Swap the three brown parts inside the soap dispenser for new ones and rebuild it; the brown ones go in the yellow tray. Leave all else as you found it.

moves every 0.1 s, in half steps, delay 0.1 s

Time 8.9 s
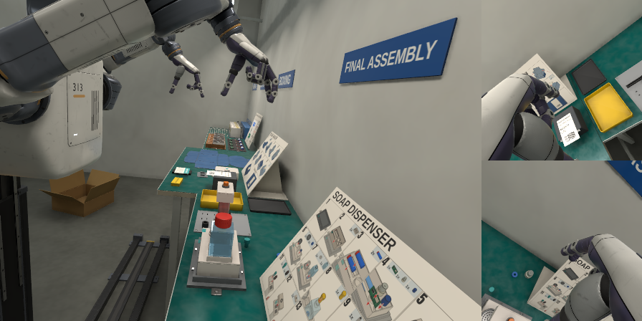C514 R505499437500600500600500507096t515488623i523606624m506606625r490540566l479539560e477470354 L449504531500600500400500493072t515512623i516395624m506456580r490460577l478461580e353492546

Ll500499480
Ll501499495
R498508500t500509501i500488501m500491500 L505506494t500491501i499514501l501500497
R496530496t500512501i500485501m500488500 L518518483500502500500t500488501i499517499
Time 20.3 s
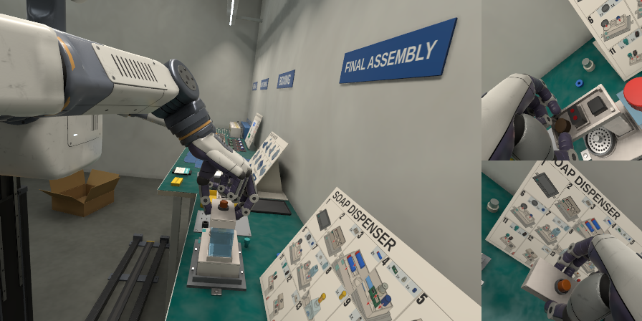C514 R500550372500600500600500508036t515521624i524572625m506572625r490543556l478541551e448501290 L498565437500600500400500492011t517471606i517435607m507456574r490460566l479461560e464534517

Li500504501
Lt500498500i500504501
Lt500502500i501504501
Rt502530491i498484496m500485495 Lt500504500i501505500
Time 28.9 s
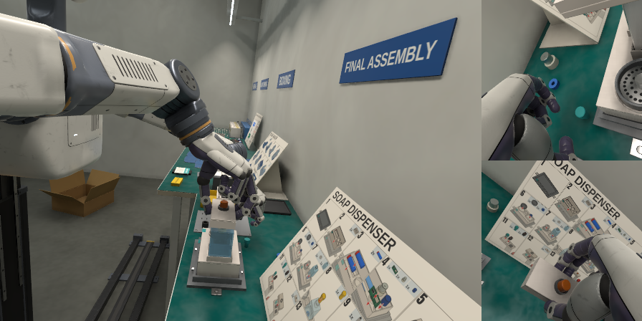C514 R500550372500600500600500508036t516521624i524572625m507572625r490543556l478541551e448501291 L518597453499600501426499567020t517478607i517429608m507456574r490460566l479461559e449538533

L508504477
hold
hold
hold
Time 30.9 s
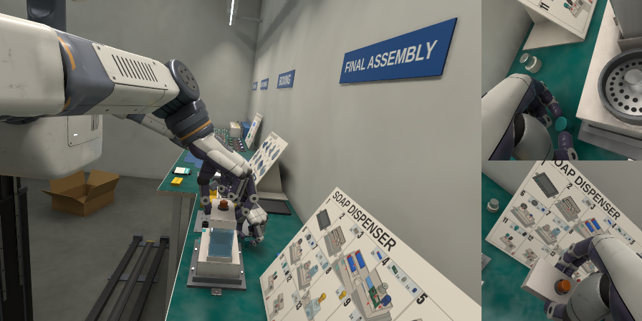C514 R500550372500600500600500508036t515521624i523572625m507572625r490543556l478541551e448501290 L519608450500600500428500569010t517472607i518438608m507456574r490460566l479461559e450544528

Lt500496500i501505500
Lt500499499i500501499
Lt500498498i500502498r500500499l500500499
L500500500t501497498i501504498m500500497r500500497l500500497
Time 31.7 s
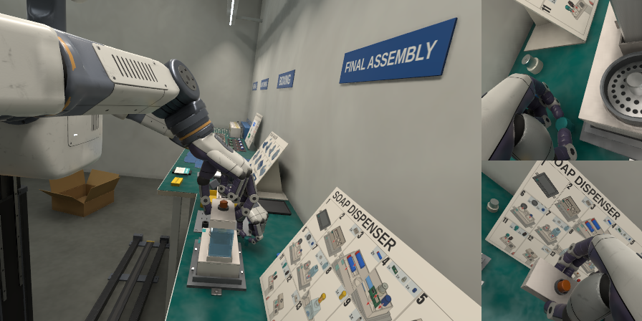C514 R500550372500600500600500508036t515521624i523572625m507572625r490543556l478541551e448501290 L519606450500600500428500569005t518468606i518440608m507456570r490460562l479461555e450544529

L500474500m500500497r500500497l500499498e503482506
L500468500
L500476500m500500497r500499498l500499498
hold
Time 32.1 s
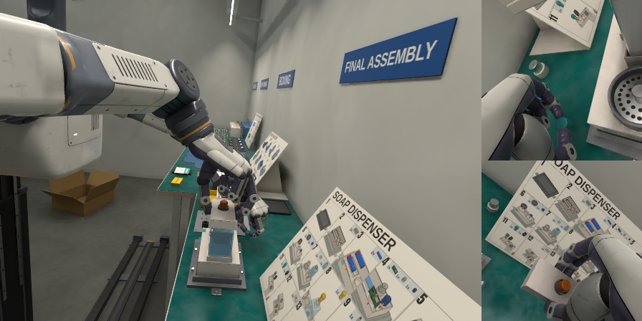C514 R500550372500600500600500508036t515521624i523572625m507572625r490543556l478541551e448501290 L519601450500600500428500569005t518468607i518440608m507456566r490460559l479459553e451541530

Rt501529491i499485496
Lr500499499
hold
L496484500500496500500
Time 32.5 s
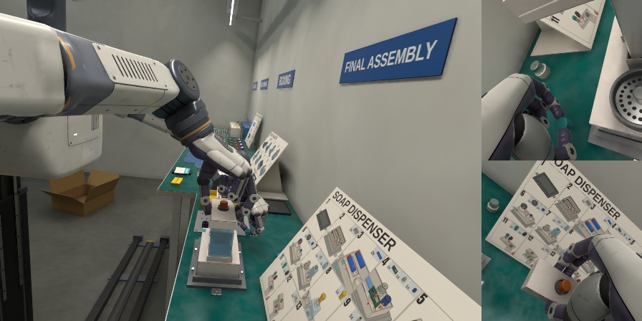C514 R500550372500600500600500508036t514521624i524572625m507572625r490543556l478541551e448501290 L519601450500600500428500569005t518468607i518440608m507456565r490459558l479459552e451540530

L490456497500490500500
L486426495500482500500
L483408492500474502500
L479400492500466502500
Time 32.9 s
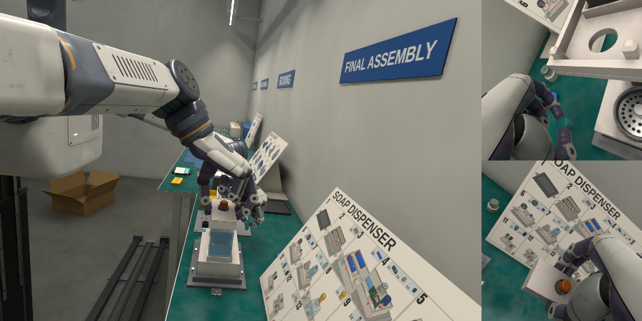C514 R500550372500600500600500508036t514521624i524572625m507572626r490543556l478541551e448501290 L517589449500600500420500560005t518468607i518440608m507456565r490459558l479459552e450537532

Rt504529492m499486495 L479402492498462502500e512466503
L479408492498462504500
L481416492500462504500
L479422488500462504500
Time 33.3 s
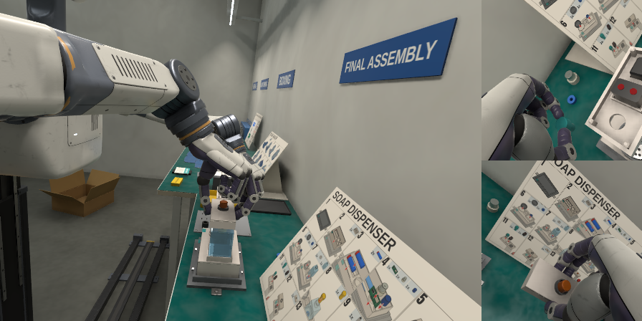C514 R500550372500600500600500508036t515521624i524572625m507572625r490543556l478541551e448501290 L512570447498600498407499538005t518468607i518440608m507456565r490459558l479459552e453531532

L479426486500462502500
L475436484500464502500
L472448481500464502500
L466466477500466504500
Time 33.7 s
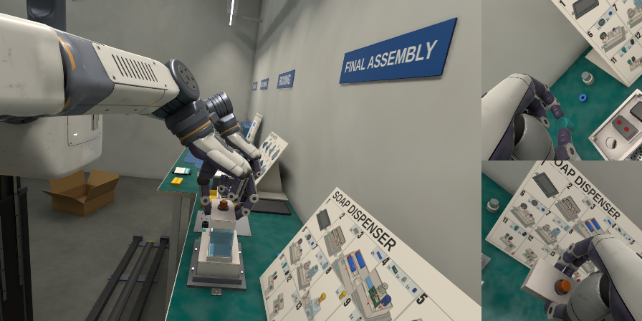C514 R500550372500600500600500508036t515521624i524572625m507572625r490543556l478541551e448501290 L507557444498600497401498513005t518468607i518440608m507456565r490459558l479459552e459527527

L462486473500470504500e529490468
L462506473500476502500
L462524475500482502500
L470526481500488502500
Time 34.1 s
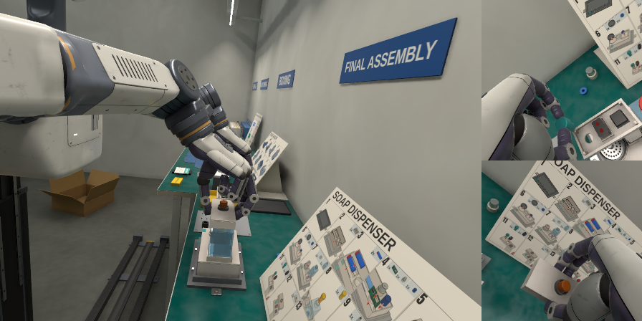C514 R500550372500600500600500508036t515521624i524572625m507572625r490543556l478541551e448501290 L499558439497600496400497494005t518468607i518440608m507456565r490459558l479459552e463526521

L485516491
hold
hold
hold
L498506500
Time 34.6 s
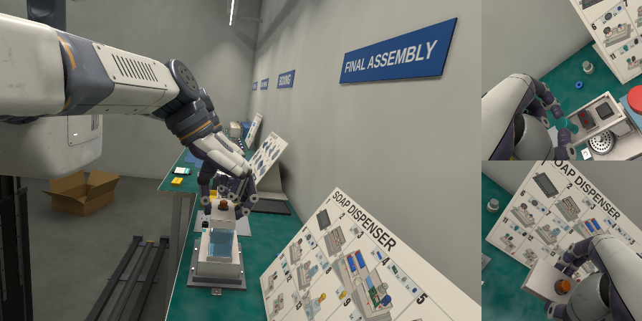C514 R500550372500600500600500508036t515521624i524572625m507572625r490543556l478541551e448501290 L498559438497600496400496493005t518468607i518440608m507456565r490459558l479459552e464528519

L496512500
L498514502
L502510502
L502506502
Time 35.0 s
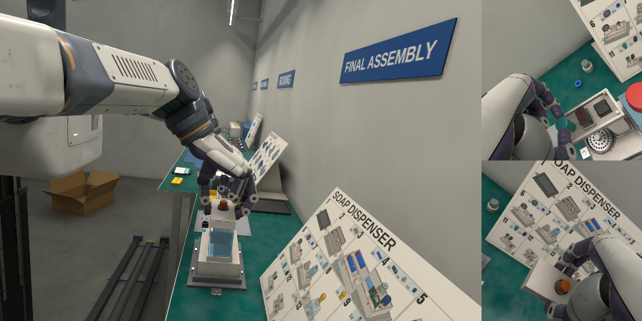C514 R500550372500600500600500508036t515521624i524572625m507572625r490543556l478541551e448501290 L498561438497600496400496493005t518468607i518440608m507456565r490459558l479459552e464529520

L502506502
L500508500
L500508498
L498506498
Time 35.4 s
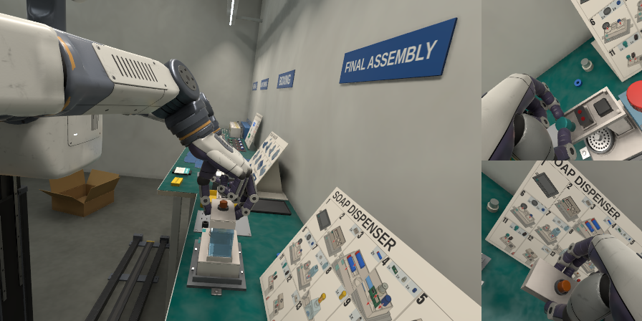C514 R500550372500600500600500508036t515521624i524572625m507572625r490543556l478541551e448501290 L498563438496600496400496493005t518468607i518440608m507456565r490459558l479459552e463530520

hold
hold
hold
L500506500
L500512500t500499499i501505497r500499500
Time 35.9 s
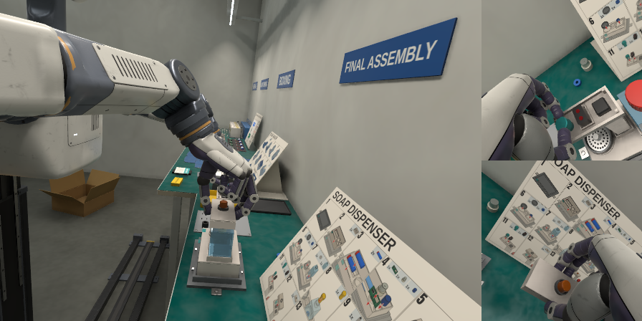C514 R500550372500600500600500508036t515521624i524572625m507572625r490543556l478541551e448501290 L498563438497600496400496493005t518468607i518440608m507456565r490459558l479459552e463530520

Lt500499500i500502499
Lt500501500i500499500r500501500
L498502500t500504501i500497500r500501500
Lt500505501i500495500
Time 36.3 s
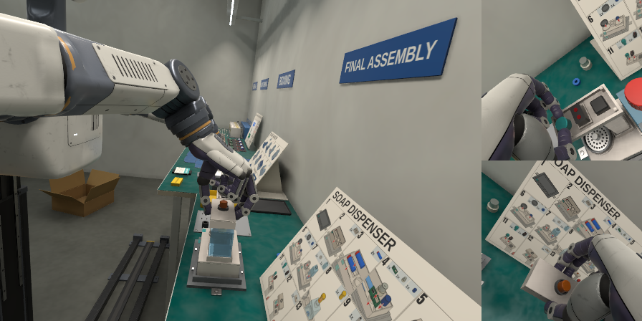C514 R500550372500600500600500508036t515521624i524572625m507572625r490543556l478541551e448501290 L498565438497600496400496493008t518470607i518438609m507456565r490459558l479459552e463531520

Lt500504500
Lt500500499i499496500m500500501r500500501l500500501
Lt500499499i499497500
L502498500t499503499i499494499m500500503r500500502l500501502
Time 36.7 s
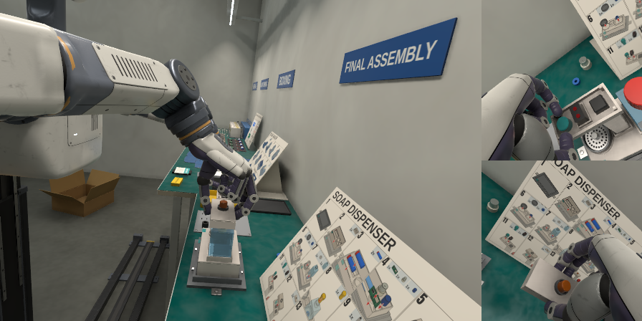C514 R500550372500600500600500508036t515521624i524572625m507572625r490543556l478541551e448501290 L497565438497600496400496493013t518473607i518434608m507456565r490459558l479459553e463531520

L500488500t499503500m500501505r500502503
L500478500t499502500m500500506r500502503
L500468500i500501500m500500505r500501503l500500502
L500464500
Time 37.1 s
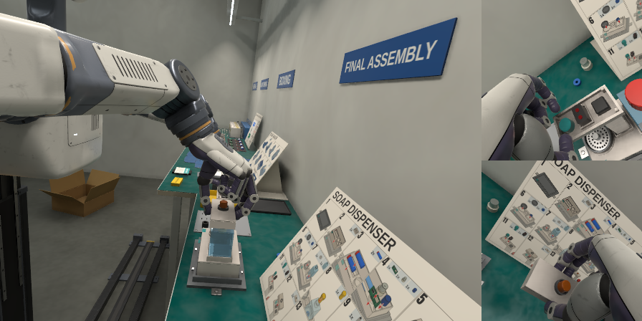C514 R500550372500600500600500508036t515521624i524572625m507572625r490543556l478541551e448501290 L497562438496600496400496493018t517476607i517429607m507457571r490461562l478460554e463529520

L500472500m499500502r500500502
Lr500500502l500500502
Rt504529491 Lm500500501
Lr500499502l501501503
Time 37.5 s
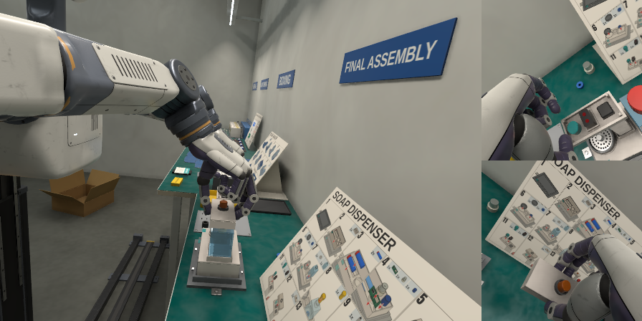C514 R500550372500600500600500508036t515521624i524572625m507572625r490543556l478541551e448501290 L497558438497600496400496493017t517476607i517430607m506457574r490461564l478460557e464528519

hold
Lt500501501i499499502
Lt501506509i498492511
Lt501518516i498479516
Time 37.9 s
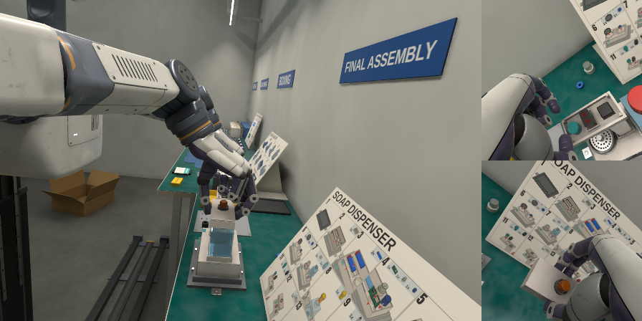C514 R500550372500600500600500508036t516521624i524572625m507572625r490543556l478541551e448501290 L497558438497600496400496493020t517477610i516427612m506457574r491460566l479461559e464528519

Lt500529515i499472513
Lt500528507i500478505
Lt498517500i501487499
Lt498508498
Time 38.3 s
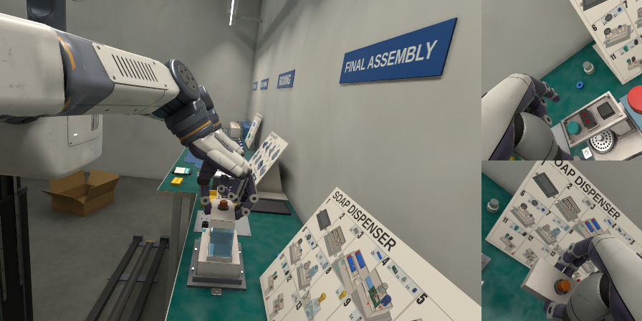C514 R500550372500600500600500508036t516521624i524572625m507572625r490543556l478541551e448501290 L497558438497600496400496493065t518508624i515398625m506457574r491460566l479461559e464528519

Lt498503499
hold
R499500512t503530491 L499504506496500500500t499484501i499511501
R499500534 L499514516486500499500t500488502i500511502
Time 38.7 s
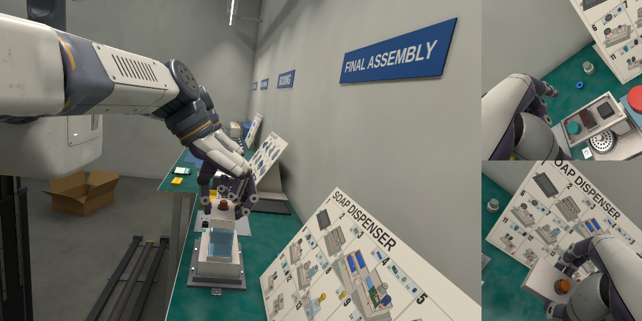C514 R500550372500600500600500508036t516521624i524572625m507572625r490543556l478541551e448501291 L497558438497600496400496493071t515512623i515395624m506457574r491460566l479461559e464528520

R499500552 L498524528476498498500t500487500i500515501
R499500558 L499528536468498495500t500490499i500513500e431526572
R498500566 L499528536464500495500t500490500i500511500
R497500580e568478568 L497526532460500494500t500488500i500511500
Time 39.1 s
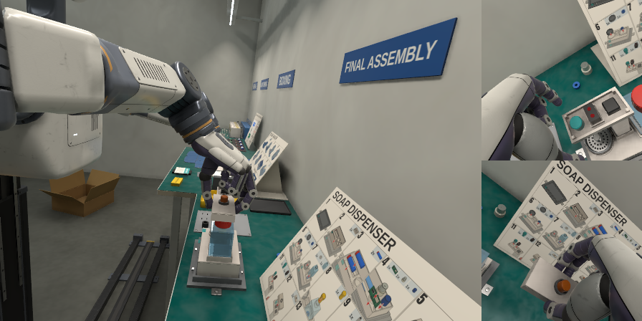C514 R500550382500600500600500508036t516521624i524572625m507572625r490543556l478541551e459499299 L497562443499598479400497492042t515493624i515415625m506457574r491460566l479461559e452533533

R498500596500502502500 L495526530460500494500t500495500i500503500
R497502606 L497524530460498494500i500503500
R496504612 L497526530462498495500t500498500i500503500
R496504610 L497526530462500495500t500497500i500503500
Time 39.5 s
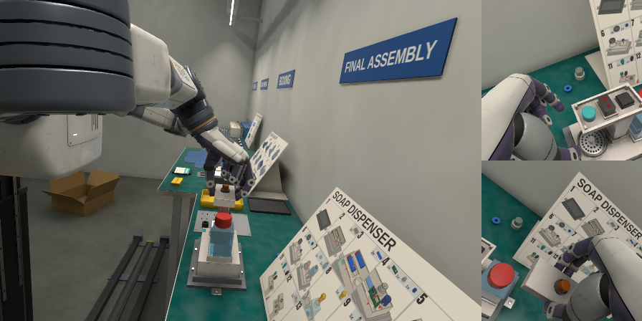C514 R499551401499600500600501507036t516521624i524572625m507572625r490543556l478541551e474496318 L497567448502589454400498492032t515486624i515421626m506457574r491460566l479461559e434537544

R496508608 L497528530462500495500t500496500i500505500m500500499r500500499
R497514606 L497528532462500497500t500498500i500501500m499500500r499500500
R496520594 L497528530466498497500
R497522576500500500500 L498524528474498496500m500500501
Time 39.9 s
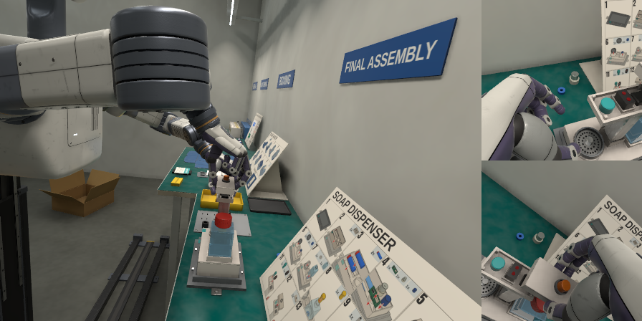C514 R498553425499600500600501507036t516521624i524572625m507572625r490543556l478541551e483496340 L496572453505573431400499493027t515483624i515425626m506457574r490460566l479461559e419536551

R498516548t502530491 L498518518482500496500i500499500
R500508522 L499508508
hold
hold
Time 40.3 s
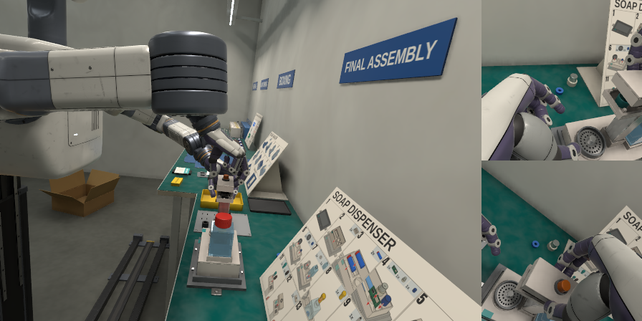C514 R498555431499600499600501507036t515521624i524572625m507572625r490543556l478541551e485497347 L496574456506567426400500493027t515482624i515424626m506457574r490460566l479461559e415536552

R500500498
L500502496
R502508500498500498500 L500506476492500499500
R502514498498498498500 L502514450482500498500
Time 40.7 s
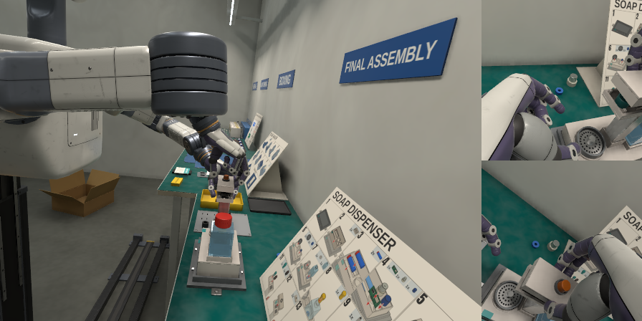C514 R498555431499600500600501507036t515521624i524572625m507572625r490543556l478541551e485498347 L496574455506567426400500493027t515482624i515424626m506457574r490460566l479461559e416537552

R502518498 L504518430474500498500
R502516498 L507520422472500498500
R502514500 L507522422474500498500e516578453
R500512500 L504522428478498498500e512572451
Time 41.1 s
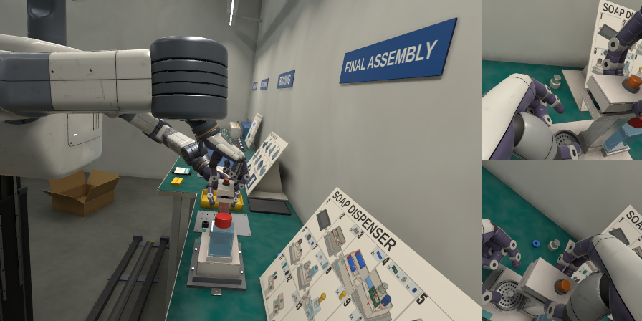C514 R499559431500600499600500507036t515521624i524572625m507572625r490543556l478541551e485499347 L497577441506553416400500493027t515482624i515424626m506457575r490460566l479461559e419551544

R498510500 L503518440484498499500e508562457
L502516452490500499500e506552460
R500504500 L504512460494500499500e507540466
L503510466e506530472
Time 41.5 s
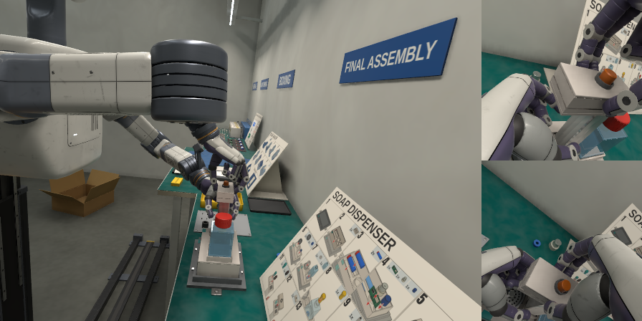C514 R498560431500600499600500507036t515521624i524572625m507572625r490543556l478541551e485500347 L498581430507544411400500493027t515482624i515424626m506457575r490460566l479461559e421562536

L504506480e506516482
Le503506492
hold
L500500500t500495500i500506500
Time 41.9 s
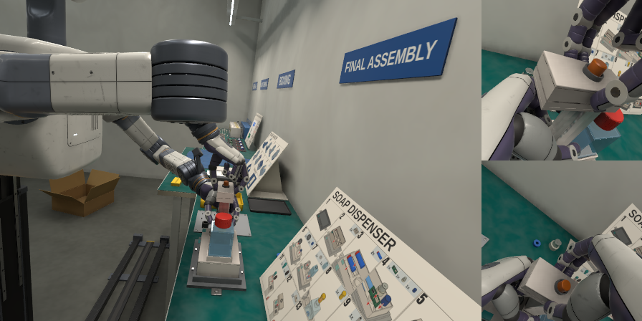C514 R498560431500600499600500507036t515521624i524572625m507572625r490543556l478541551e485500347 L498582426507544410400500492027t515482624i515424626m506457575r490460566l479461559e421564534

hold
Lt500495500i500506500
Lt500496500i500506500
L500500500t500496500i500506500
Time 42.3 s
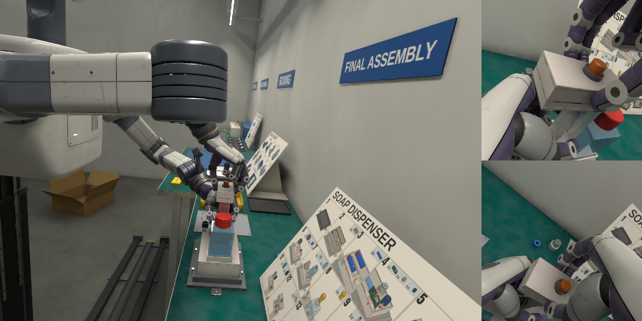C514 R498560431500600499600500507036t515521624i524572625m507572625r490543556l478541551e485500347 L498582426507544410400500492017t515476624i515432626m506457575r490460566l479461559e421564534

Lt500496500i500506500
Lt500496500i500501500
Lt500496500i500501499
Lt500493498i501511497m500500499
Lt502477492i504528490m500500497r500499498l500500498
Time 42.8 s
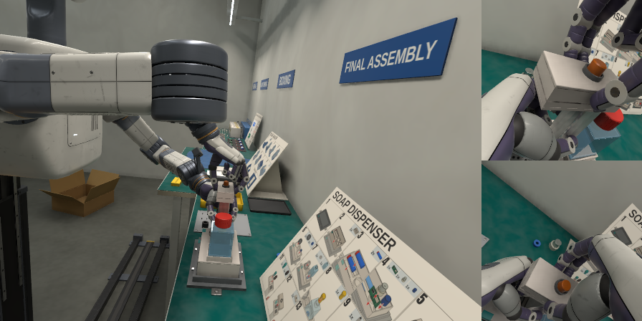C514 R498560431500600499600500507036t515521624i524572625m507572625r490543556l478541551e485500347 L498582426507544410400500492011t515472624i515434625m506457573r490460565l479461559e421564534

Lt504463483i508540480r500500497
Lt505459479i509543476m500500497l501500497
Lt505460480m500500497r500500497
Lm500500497r500500497l501499498
Lm500500497r500500497l500500498
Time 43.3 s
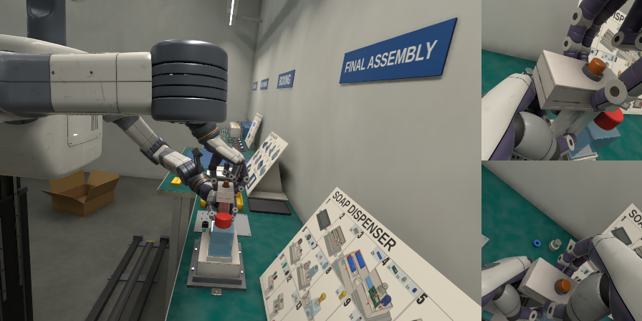C514 R498560431500600499600500507036t515521624i524572625m507572625r490543556l478541551e485500347 L498582426507544410400500492010t516470624i515434625m506456569r490460561l479460555e421564534

Lm500500497r500500497l500500498
hold
Lm500500497r500499497l500499498
R500508498t503540484i498480494m499481493
R500516498t504543482i497478493m499480492 L500504500
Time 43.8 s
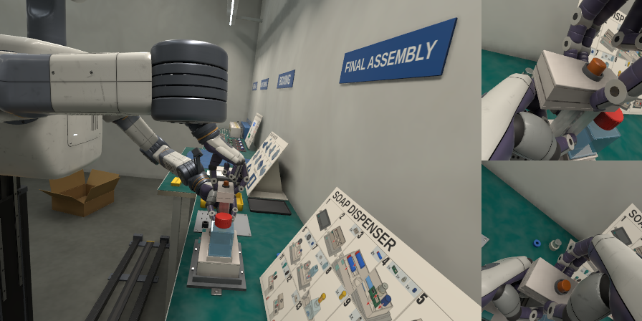C514 R498560431500600499600500507036t515521624i524572625m507572625r490543556l478541551e485500347 L498582426507544410400500492010t516470624i515434625m507456565r490459558l478459553e421564534

R500524498 L500506500m500499498r500499499l500499498
R500530498 L502508500
R500534498498500502500 L502508500
Lt504462481i509544476r500499499
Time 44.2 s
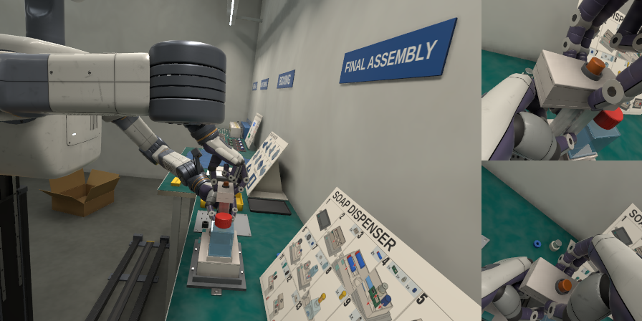C514 R498560431502600500600499508035t515521624i523571625m507571624r490543556l478541551e485500347 L498582426508543410400501492010t516469624i515434625m507455563r490458557l478459551e421564534

R502528496
R502522496
R502518496
R500512498
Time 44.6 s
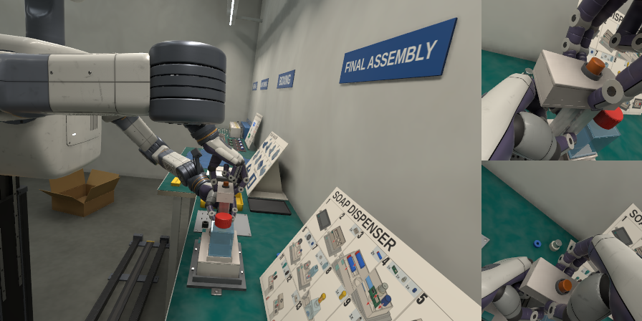C514 R498560431501600499600499508035t515521624i523571625m506571624r490543556l478541551e485500347 L498582426508543410400501492010t516469624i515434625m507455563r490458556l478458551e421564534

R500510498
hold
L502508500
L502508500502500502500
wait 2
R500508498
R500504498
R502502498
R502498498
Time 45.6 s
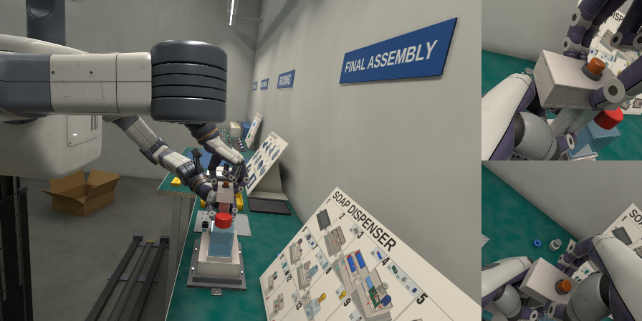C514 R498560431501600499600500507036t515521624i523571625m507572625r490543556l478541551e485500348 L498582426507543410400501492010t516470624i515434625m507455563r490458556l478458551e421564534

R500494498
R500492498
hold
hold
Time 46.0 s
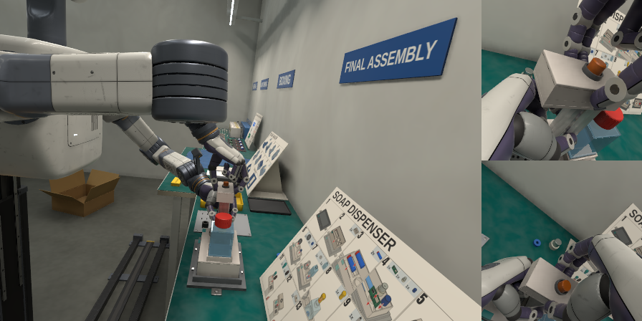C514 R498560431500600498600500508036t515521624i523572625m507572625r490543556l478541551e485500347 L498582426507543410400501492010t516470624i515434625m507455563r490458556l478458551e421564534

R500496498 L502504500
R500498498t503534489i499484496m499484494 L502500500t502470487i507535484r500499500
Rt501512498i500494499m500494499 Lt500489497i502513497r500499500
Rt500499500i500501500m500501500 Lt500501500i500499500r500501500
Rt500497500i499503500m500503500 Lt500502500i500496500r500501500
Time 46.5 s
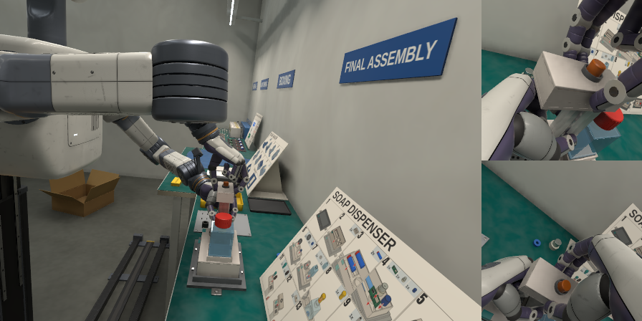C514 R498560431500600499600500508037t515520624i524572625m507572625r490543556l478541551e485499347 L498582426507544410400500492012t516472624i515434625m507455563r490457556l478458551e421564534

Rt500496500i499505500m500505500 Lt501503500i500495500
Rt499492500i500509500m500508500r500498504l500499502 Lt500512500i500488500m500501505r500501504l500501503
Rt500495500i500505500m500504500r500499503l501498505 L500500500i500493500m500502507
Rt500498500i500501500r500498507l500499504 Lt499506500m500501507r500501507l501502506
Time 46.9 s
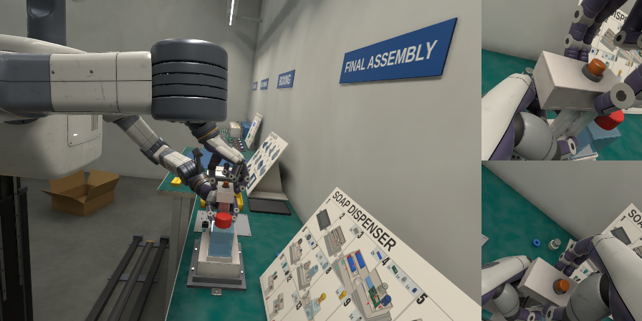C514 R498559430500600499600500507052t515513624i523580625m507580625r490542558l478541553e485499347 L498582426507544411400500492025t516480624i515424626m507456566r490459558l478459552e421564534

Rt500501500 Lm500500506l501501503
Rr500500504l500500502 Lr500500504
R500496500t500501500r500500502 L499498506l500500502
R500476500r500500502l501500502 L497490530504500500500m500500501r500500502
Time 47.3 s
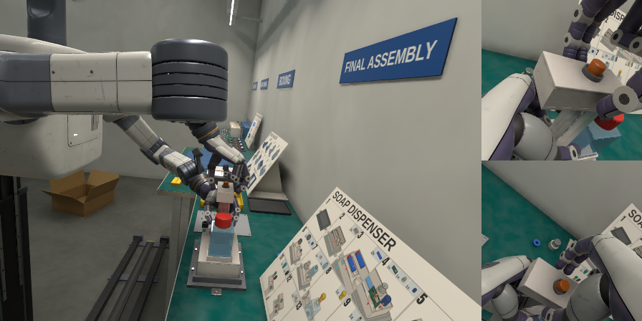C514 R498559431500600499600500507051t515513624i523580625m507580625r490541564l478540557e485499347 L498582426507544410400500492028t515483624i515423625m507457573r490459564l479461556e421564534

R502456498t500499500i501502500m500502500 L497480558510500501500
R505456484502498500500l500500502 L495474582518500502500l500500502
R507472466504496500500 L492472592524500502500
R513490441510492501500l500499501 L494474596528500502500
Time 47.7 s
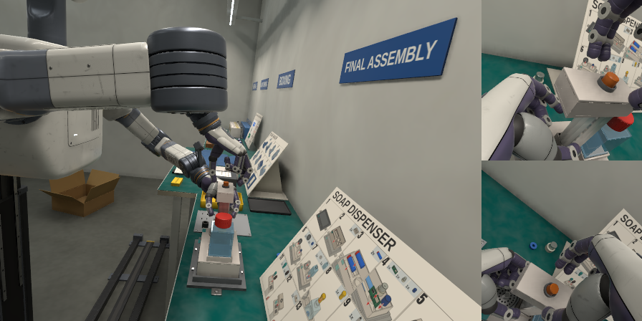C514 R499552429500600499600500508053t515513624i524581625m507581625r490540566l478540559e484496342 L497578438507551415400500492028t515483624i515423625m507457574r490460566l478461559e419550545

R519504423514488503500 L494474592532502503500t500495500i500505500
R515520423516486503500 L495474578530502503500
R505530440516486503500l501500500 L497472560528504500500i500505500
R493540461512488501500 L496474546526506500500t500496500i500504500
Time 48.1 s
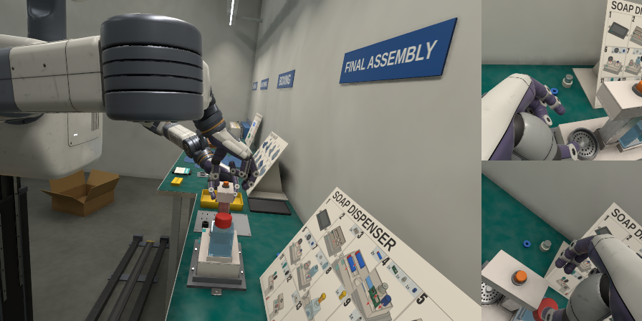C514 R502554415498600508599500516054t515513624i524581625m507581625r490540566l478539559e477501322 L496574456506568427400500493022t515479624i515428625m507457574r490460566l478461560e415534553

R486540475508492501500 L498472540528508498500
R489528487506496501500 L499474536530510499500t500493499i501509498r500500499l501500499
R494512495 L499472534534512499500t500499500i500501500r499500500l501500500
L499472534536512499500t500493499i501508499m500500499r500500499l500500499
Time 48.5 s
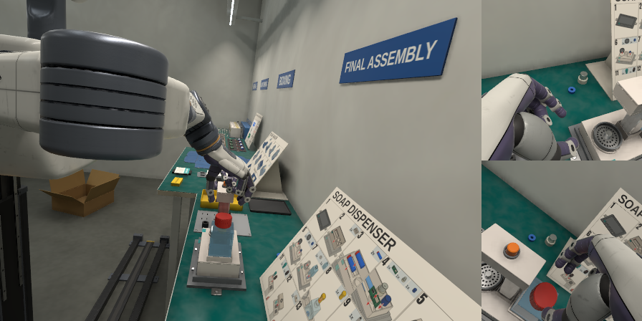C514 R500560411497599514598500521054t515513624i524581625m507581625r490540566l479539559e473506315 L496569464503581441400502499013t515474624i516435625m507457574r490460566l479461559e415527555

L499472534536510499500t499502501i499497501m500500501r500500501l500500501
L499474534538510497500
L497474532538512497500e514476501
L497474532538512497500t500501500i500498500e516480497
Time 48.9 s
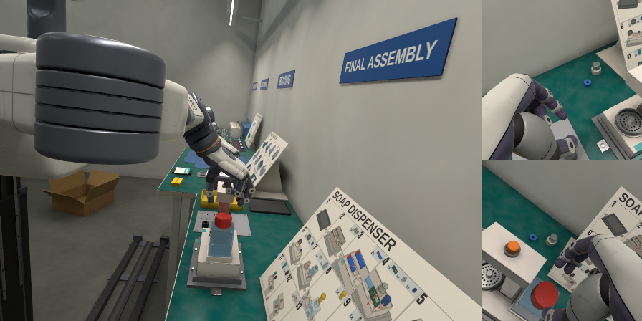C514 R500560411497599514598500521054t515513624i524581625m507581625r490540566l479539559e473506315 L495564472500593464400503507015t515475625i515433626m507457575r490460566l479461560e417523555

L499474534536510499500e514482499
L499474534534510499500
L499474536530510499500
L497476534526508498500
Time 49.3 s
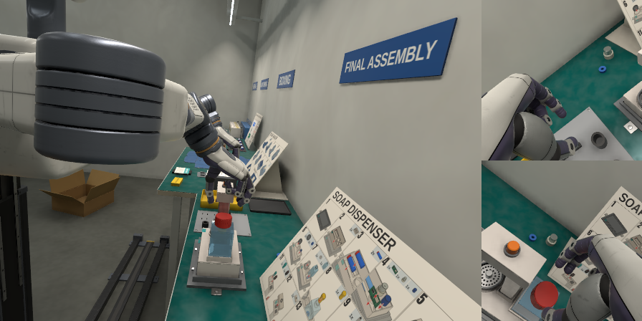C514 R500560411497599514598500521054t515513624i524581625m507581625r490540566l479539559e473506315 L495559480500599487401502515016t515475624i515431625m507457575r490460567l479461560e419519555

L497478532522506500500
L498486520514504499500
hold
L500500502
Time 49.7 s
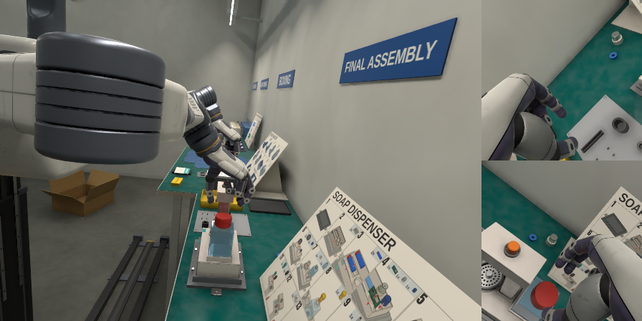C514 R500560411497599514598500521054t515513624i524581625m507581625r490540566l479539559e473506315 L494555485500600500402500519016t515475624i515431625m507457575r490460567l479461560e419518555

hold
hold
R500522500
R500542500
R500550500
